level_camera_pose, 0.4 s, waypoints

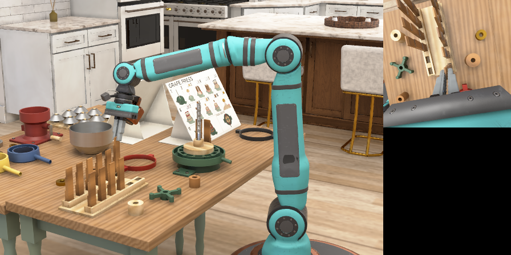R -260 630 2045, -16 94 -29, -87 0 48, 6. Camera 798, 0 28 96, 100 0 0
R435657761484594471413500548006

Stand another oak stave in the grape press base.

R444636770482595473417500556000
